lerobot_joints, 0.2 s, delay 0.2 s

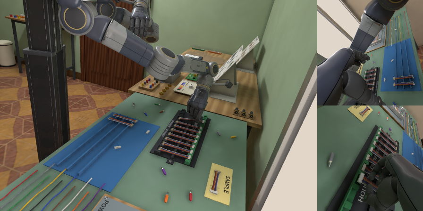R joints -3 68 -78 33 49 -110 148, 555 -139 24, -1 -1 -100, -39 -92 1, 3, tips 16 33 107, 19 57 108, 6 45 63, -10 43 56, -22 42 51. L joints 27 72 -52 130 92 -79 9, 250 -34 318, 0 -26 -97, -2 97 -26, 96, tips 15 12 123, 21 -106 124, 4 -106 125, -13 -107 122, -28 -104 102. Torso joints 583. Base. Camera 293 -972 490, 9 89 -44, 99 -4 12
{"right_j1.pos": -2.9, "right_j2.pos": 67.9, "right_j3.pos": -78.3, "right_j4.pos": 33.2, "right_j5.pos": 48.6, "right_j6.pos": -110.3, "right_j7.pos": 147.6, "right_grip.pos": 3, "right_thumb_x.pos": 15.8, "right_thumb_y.pos": 33.2, "right_thumb_z.pos": 107.0, "right_index_x.pos": 18.6, "right_index_y.pos": 57.4, "right_index_z.pos": 107.9, "right_middle_x.pos": 6.3, "right_middle_y.pos": 44.8, "right_middle_z.pos": 62.8, "right_ring_x.pos": -10.1, "right_ring_y.pos": 43.1, "right_ring_z.pos": 55.8, "right_little_x.pos": -21.9, "right_little_y.pos": 42.0, "right_little_z.pos": 51.0, "left_j1.pos": 27.2, "left_j2.pos": 72.4, "left_j3.pos": -52.1, "left_j4.pos": 130.5, "left_j5.pos": 91.6, "left_j6.pos": -78.8, "left_j7.pos": 9.5, "left_grip.pos": 100, "left_thumb_x.pos": 15.1, "left_thumb_y.pos": 12.0, "left_thumb_z.pos": 123.1, "left_index_x.pos": 21.1, "left_index_y.pos": -105.7, "left_index_z.pos": 124.2, "left_middle_x.pos": 4.0, "left_middle_y.pos": -106.2, "left_middle_z.pos": 125.3, "left_ring_x.pos": -12.5, "left_ring_y.pos": -106.9, "left_ring_z.pos": 121.5, "left_little_x.pos": -28.1, "left_little_y.pos": -104.4, "left_little_z.pos": 102.2, "t1.pos": 582.9, "forward.pos": 0.0, "left.pos": 0.0, "turn_left.pos": 0.0}

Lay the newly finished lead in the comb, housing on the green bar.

{"right_j1.pos": -3.3, "right_j2.pos": 67.4, "right_j3.pos": -78.2, "right_j4.pos": 32.3, "right_j5.pos": 48.3, "right_j6.pos": -109.4, "right_j7.pos": 147.5, "right_grip.pos": 0, "right_thumb_x.pos": 16.0, "right_thumb_y.pos": 37.5, "right_thumb_z.pos": 104.5, "right_index_x.pos": 19.5, "right_index_y.pos": 52.4, "right_index_z.pos": 105.0, "right_middle_x.pos": 6.3, "right_middle_y.pos": 44.6, "right_middle_z.pos": 63.0, "right_ring_x.pos": -10.0, "right_ring_y.pos": 42.7, "right_ring_z.pos": 55.8, "right_little_x.pos": -21.5, "right_little_y.pos": 42.0, "right_little_z.pos": 51.0, "left_j1.pos": 27.2, "left_j2.pos": 72.3, "left_j3.pos": -52.1, "left_j4.pos": 130.5, "left_j5.pos": 91.6, "left_j6.pos": -78.8, "left_j7.pos": 9.5, "left_grip.pos": 100, "left_thumb_x.pos": 15.1, "left_thumb_y.pos": 12.0, "left_thumb_z.pos": 123.1, "left_index_x.pos": 21.1, "left_index_y.pos": -105.7, "left_index_z.pos": 124.2, "left_middle_x.pos": 4.0, "left_middle_y.pos": -106.2, "left_middle_z.pos": 125.3, "left_ring_x.pos": -12.5, "left_ring_y.pos": -106.9, "left_ring_z.pos": 121.5, "left_little_x.pos": -28.1, "left_little_y.pos": -104.4, "left_little_z.pos": 102.2, "t1.pos": 582.9, "forward.pos": 0.0, "left.pos": 0.0, "turn_left.pos": 0.0}
